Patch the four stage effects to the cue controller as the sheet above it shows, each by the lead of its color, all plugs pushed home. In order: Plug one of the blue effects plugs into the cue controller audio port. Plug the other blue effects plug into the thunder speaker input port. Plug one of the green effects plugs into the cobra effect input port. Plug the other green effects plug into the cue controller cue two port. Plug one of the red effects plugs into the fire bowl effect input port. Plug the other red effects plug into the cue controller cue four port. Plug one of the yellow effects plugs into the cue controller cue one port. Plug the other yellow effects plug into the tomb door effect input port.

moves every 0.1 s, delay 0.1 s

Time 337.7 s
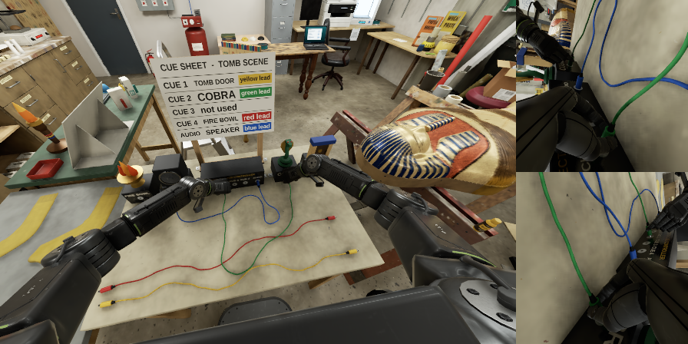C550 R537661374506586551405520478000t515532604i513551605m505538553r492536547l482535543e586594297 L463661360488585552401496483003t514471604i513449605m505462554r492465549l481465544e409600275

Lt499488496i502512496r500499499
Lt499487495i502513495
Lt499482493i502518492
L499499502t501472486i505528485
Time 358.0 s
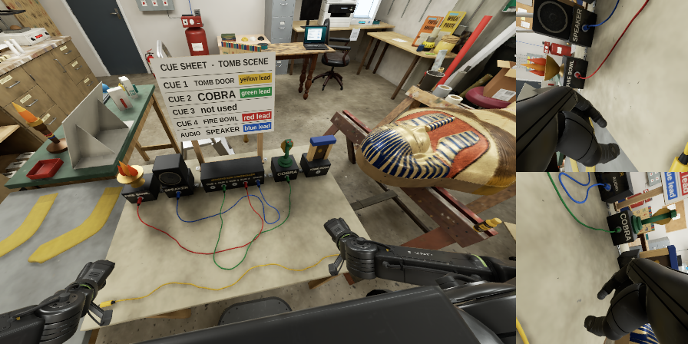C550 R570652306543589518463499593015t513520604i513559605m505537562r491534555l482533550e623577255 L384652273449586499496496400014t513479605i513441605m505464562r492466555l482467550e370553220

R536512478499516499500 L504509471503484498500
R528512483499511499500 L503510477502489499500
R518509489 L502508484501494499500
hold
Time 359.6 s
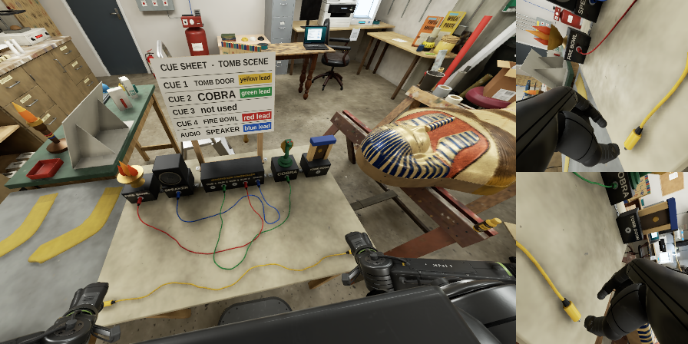C550 R584657297546589508484500599015t513520604i513559605m505537562r491534555l482533550e625570254 L386656261453588492517500402014t513479605i513441605m505464562r492466555l482467550e371557219

R501505499 L500506499
R501512499 L500512499
R501519499500499500500 L500519498
R501522499e496516498 L500523498
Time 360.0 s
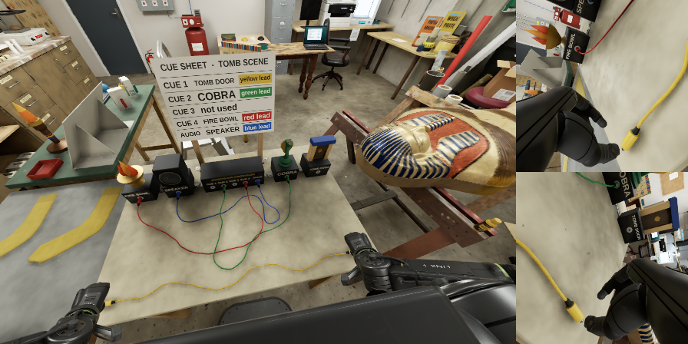C550 R584659297546589508484500599015t513520604i513559605m505537562r491534555l482533550e625571253 L386658261454588492517500402014t513479605i513441605m505464562r492466555l482467550e371558219

R501522499e495516499 L500523499
R501520499t500502500i500497500 L500521499t500496500i500503500
R500516499t500504500i500495500 L500516500t500494500i500505500
R500512499t500504500i500495500 L500512499i500506500
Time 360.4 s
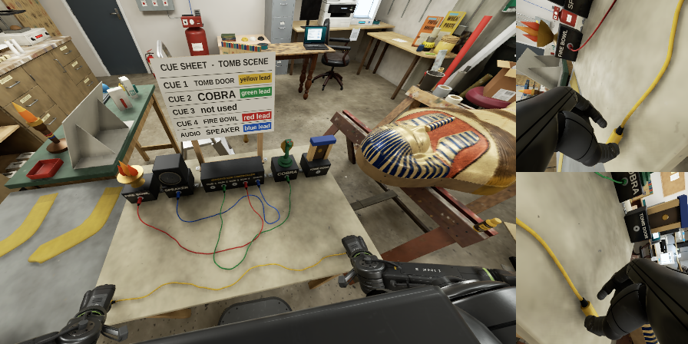C550 R584665297546589508483500599014t513521604i513558605m505537562r491534555l482533550e624576253 L385665261453588492518500402012t513478605i513442606m505464562r492466555l482467550e372565218

R500507499t499504500i500495500 L501507499t500495500i500506500
Rt499504500i500495500 L500504499t499495500i500506500
Ri501495500m500499501 Lt500495500i501506500
Rt500504500i501494500 Lt500497499i500502499
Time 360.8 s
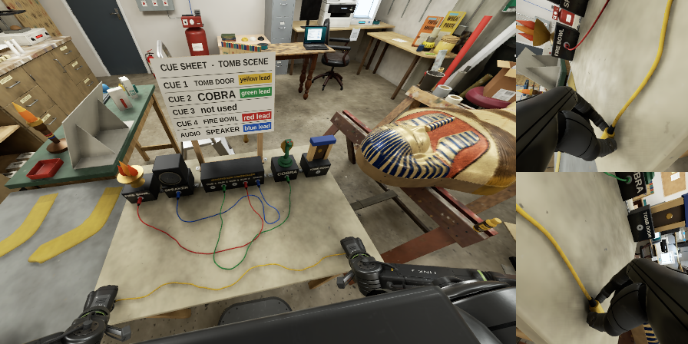C550 R584668297546589508483500599006t512526604i513552606m505537562r491534555l482533550e623579252 L385668261453588492517500402004t512472605i513448606m505464562r492466555l482467550e372568217

Rt500504500i501494500 Lt501493497i501508497
Rt501502499i501495498 Lt502488495i502513495m500500497r500500498l500500498
Rt501508497i502490496m500500498r500500499l500500499 Lt502485495i503517494
Rt502513495i503485494m500500497r500500497l500500498 Li503516494r500500497l501500498
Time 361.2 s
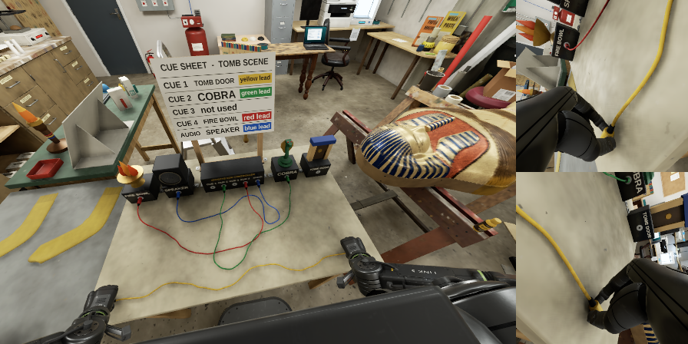C550 R584668297546589508483500599004t512527605i513550606m505536563r491534555l482533550e623579252 L385668261453588492517501402002t512470604i513449606m505463561r492466554l482467549e372568217

R500501499t501515495i502485494 Lm500500497l501500498
Rm500500497l501500498 Lr500500498
R500500499m500500497r500500498l501500498 L501500499m500500497r500500498l500500498
R500495501500498499500t502514495r500500498 L502494500499501500500
